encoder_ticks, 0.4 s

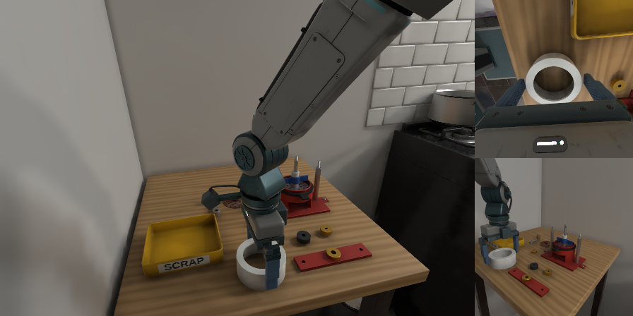R joints 28 24 41 128 -27 37 -57, 438 49 35, 0 -1 -100, 100 0 0, 110. Torso joints 453. Camera 93 159 407, 90 -18 -41, -22 -98 -4
2363,2320,2514,3503,1742,2468,1396,110,453

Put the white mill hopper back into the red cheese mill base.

2373,2309,2525,3501,1756,2480,1384,85,453
